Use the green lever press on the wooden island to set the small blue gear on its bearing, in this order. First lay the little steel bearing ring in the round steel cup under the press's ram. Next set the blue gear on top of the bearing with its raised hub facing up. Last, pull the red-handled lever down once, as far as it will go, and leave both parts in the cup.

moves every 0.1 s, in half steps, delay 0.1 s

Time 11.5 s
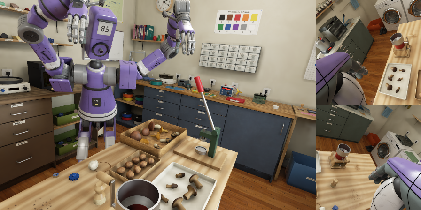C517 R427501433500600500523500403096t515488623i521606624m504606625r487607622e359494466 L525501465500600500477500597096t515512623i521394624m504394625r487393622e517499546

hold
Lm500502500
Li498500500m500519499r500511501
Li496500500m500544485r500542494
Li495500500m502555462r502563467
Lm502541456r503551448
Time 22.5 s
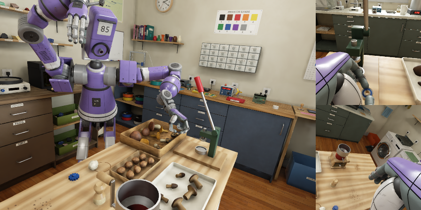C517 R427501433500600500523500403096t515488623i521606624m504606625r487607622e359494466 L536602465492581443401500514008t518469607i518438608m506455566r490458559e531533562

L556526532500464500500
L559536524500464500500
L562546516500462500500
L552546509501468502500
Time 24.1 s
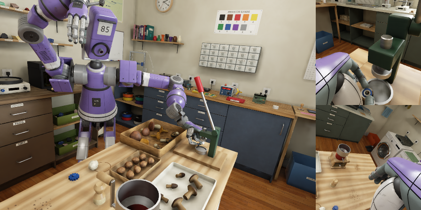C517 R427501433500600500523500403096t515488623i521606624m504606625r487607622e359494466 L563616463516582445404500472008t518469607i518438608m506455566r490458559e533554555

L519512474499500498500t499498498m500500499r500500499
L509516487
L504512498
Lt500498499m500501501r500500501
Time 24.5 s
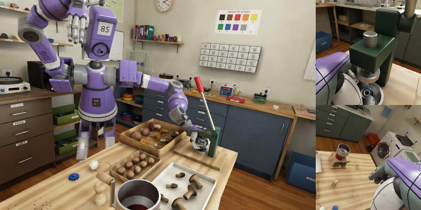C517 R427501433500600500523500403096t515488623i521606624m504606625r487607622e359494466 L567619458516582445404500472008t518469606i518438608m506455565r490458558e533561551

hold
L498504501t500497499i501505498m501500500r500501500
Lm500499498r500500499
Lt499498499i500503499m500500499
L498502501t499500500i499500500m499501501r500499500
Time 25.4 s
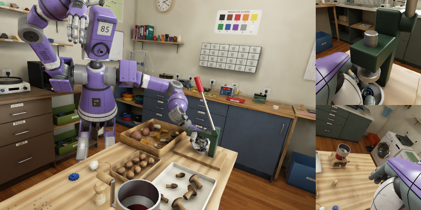C517 R427501433500600500523500403096t515488623i521606624m504606625r487607622e359494466 L566619459516582445404500472008t519470606i518437608m506456566r490458558e533561551

L486478522t499508501i499492500m500500503r500501503
L473482538t499506501m500500506r500501505
L464484551t499503500m500500506r500501505
L462476557m500500505r500501504
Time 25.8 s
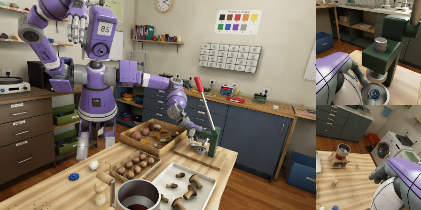C517 R427501433500600500523500403096t515488623i521606624m504606625r487607622e359494466 L563615463516582445404500472019t518477607i517430608m506456569r490459561e533555554

L468472550t499500499
L473476538r500501502
L482484523r500500501
L493494510
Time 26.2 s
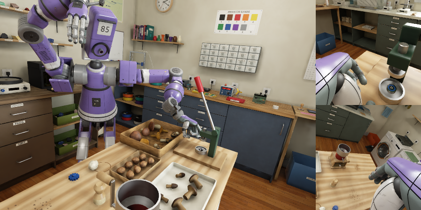C517 R427501433500600500523500403096t515488623i521606624m504606625r487607622e359494466 L556610474517581444404501472020t517477606i517428608m506456574r490460565e532540560

hold
hold
L498496496t500501500
L480484485500506500500t499506501i499494500
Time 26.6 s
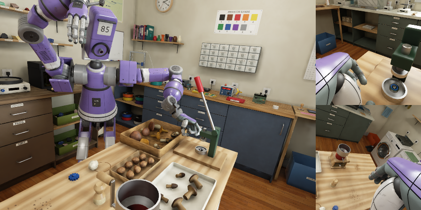C517 R427501433500600500523500403096t515488623i521606624m504606625r487607622e359494466 L556610475516582445404500472020t517477606i517428608m506456574r490460566e532538560

L458472471500512500500
L438468456500514500500
L423474447500516500500t500502500
L414484440500520500500
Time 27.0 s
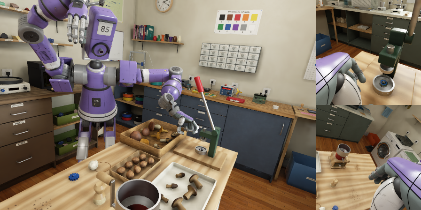C517 R427501433500600500523500403096t515488623i521606624m504606625r487607622e359494466 L548605470513582444402500479029t516483607i516423608m506456574r490460566e532541559

L412494437500520500500
L412500437502518499500e499604439
L412500437499518498500e490594430
L409498436499522498500e481588425
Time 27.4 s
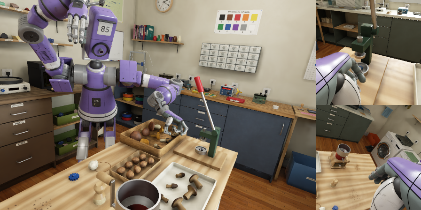C517 R427501433500600500523500403096t515488623i521606624m504606625r487607622e359494466 L529603457505582443400501492029t516484607i516422608m506456574r490460566e533560550

L411502439500522500500e476578427
L413500438500524500500e473562426
L412500437500528500500e472548427
L412500437500532500500
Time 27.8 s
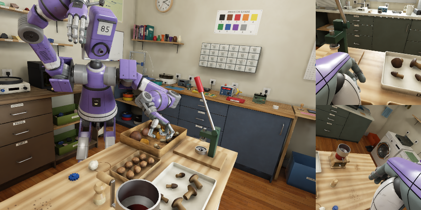C517 R427501433500600500523500403096t515488623i521606624m504606625r487607622e359494466 L510602444497582443400501508029t516484607i516422608m506456574r490460566e528577534

L415500438500536500500
L418500440502538499500
L424500444502538499500
L430500448500538500500e482504460
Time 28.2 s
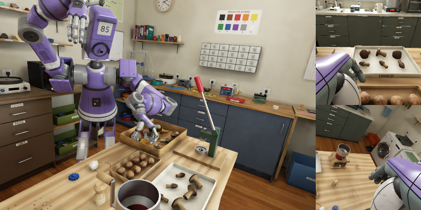C517 R427501433500600500523500403096t515488623i521606624m504606625r487607622e359494466 L491603431483583447405502532029t516484607i516422608m506456574r490460566e522584521

L434500451500538500500e484500465
L437498454500538500500e485498467
L441500457500536500500
L443500456500538500500
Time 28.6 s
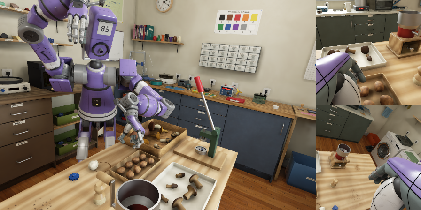C517 R427501433500600500523500403096t515488623i521606624m504606625r487607622e359494466 L475602421470584454418502557029t516484607i516422608m506456574r490460566e518584512

L443498456500538500500
L443498458501538502500
L445500457501538502500
L445500457500538500500
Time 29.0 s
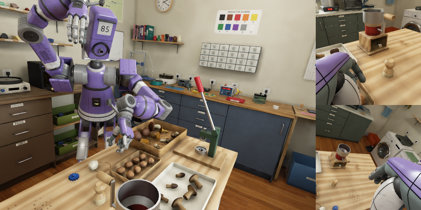C517 R427501433500600500523500403096t515488623i521606624m504606625r487607622e359494466 L462602413458584465437501578029t516484607i516422608m506456574r490460566e513585505

L443500458502536499500e477486460
L446504459502536499500
L447514460500538500500
L455534468500536500500
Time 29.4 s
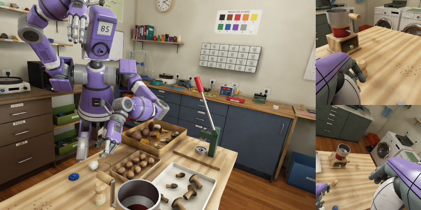C517 R427501433500600500523500403096t515488623i521606624m504606625r487607622e359494466 L450603404451584478460500592029t516484607i516422608m506456574r490460566e508582497

L462550475500534500500
L472554482500530500500
L482544489500520500500
L491526495500510500500
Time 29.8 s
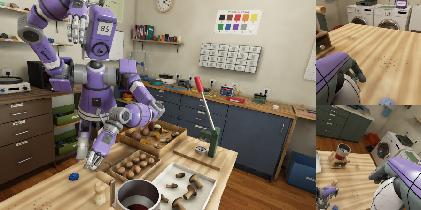C517 R427501433500600500523500403096t515488623i521606624m504606625r487607622e359494466 L441611399447585492485500599029t516484607i516422608m506456574r490460566e502583492

hold
hold
hold
L481516497
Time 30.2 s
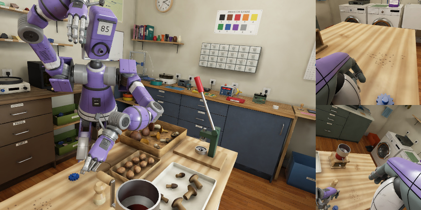C517 R427501433500600500523500403096t515488623i521606624m504606625r487607622e359494466 L440615399447585494489500599029t516484607i516422608m506456574r490460566e500584491

L463532495
L454540495
L458540495
L472538497
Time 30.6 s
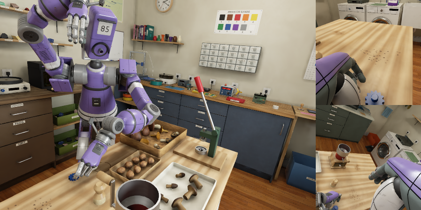C517 R427501433500600500523500403096t515488623i521606624m504606625r487607622e359494466 L433621398447585494489500599029t516484607i516422608m506456574r490460566e496587490

L488532499
L500520500
Le504496498
hold
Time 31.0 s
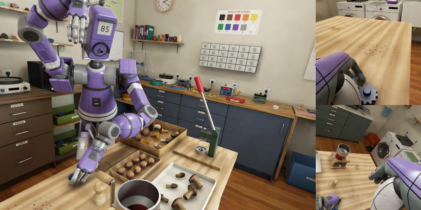C517 R427501433500600500523500403096t515488623i521606624m504606625r487607622e359494466 L430627398447585494489500599029t516484607i516422608m506456574r490460566e493590490

hold
Lt500498500i500503500
Lt500495500i500505500
Lt501494500i501505500
Li501505500
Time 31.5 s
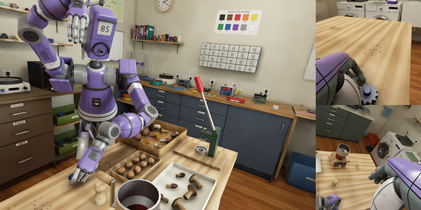C517 R427501433500600500523500403096t515488623i521606624m504606625r487607622e359494466 L431627398447585494489500599026t516482607i516425608m506456574r490460566e493589489

Li501505500
Lt500499499i500505500
Lt499502499i500501499
Lt499499499i500502499m500500499r500500499
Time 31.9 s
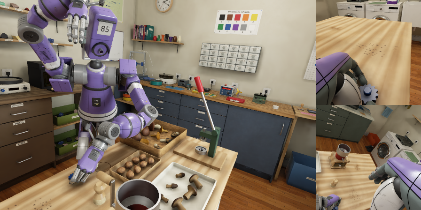C517 R427501433500600500523500403096t515488623i521606624m504606625r487607622e359494466 L431627398447585494489500599020t517478607i517430608m506456574r490460566e493589489

Lt500495499i501504498m500500497r500500497
Lt501494499i501505498
Lt501494499i501508498m500500497r500500497
Lt501493498m500500497r500500497
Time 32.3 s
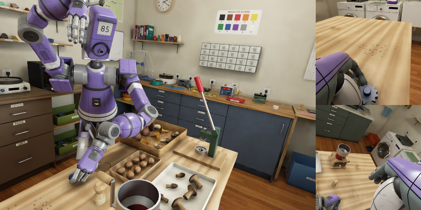C517 R427501433500600500523500403096t515488623i521606624m504606625r487607622e359494466 L431627398447585494489500599019t516478606i517431607m506456571r490460564e493589489

Lm500500497
Lm500500497r500500497
Lm500500497r500499497
L500496500m500500497
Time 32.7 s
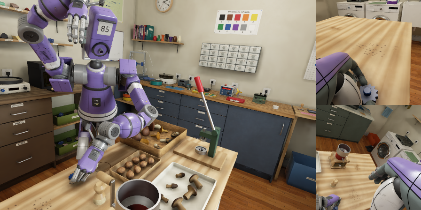C517 R427501433500600500523500403096t515488623i521606624m504606625r487607622e359494466 L431627398447585494489500599018t517477607i517431608m506456568r490460560e493589489

L500472500m500500497r500499498
L503444501500498500500
L517422512500490500500m500499498r500499498
L533418525500480500500
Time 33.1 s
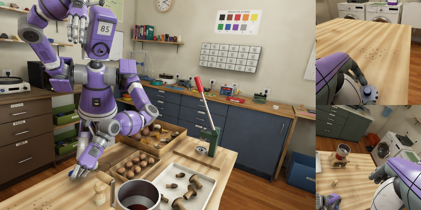C517 R427501433500600500523500403096t515488623i521606624m504606625r487607622e359494466 L431621398447585494488500599018t517477607i517431608m506456564r490458557e494587489

L554422537500470500500
L567436546500466500500
L580460556498462501500e559492552
L587482562498462501500e559496563
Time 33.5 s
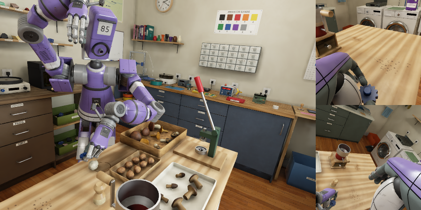C517 R427501433500600500523500403096t515488623i521606624m504606625r487607622e359494466 L441605404449585483469501595019t517477607i517431608m506455563r490458556e504584494

L591496566500462500500e554498572
L591500566501462502500e549496574
L590502567501464502500e547492575
L591504566500464500500e545488576
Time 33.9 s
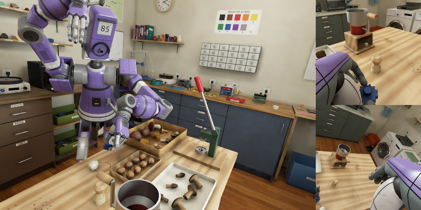C517 R427501433500600500523500403096t515488623i521606624m504606625r487607622e359494466 L461602417456584468444502583019t517477607i517431608m506455563r490458556e516583508

L591502566500462500500e541482576
L591502566500462500500
L591500566500462500500
L594502567500462500500
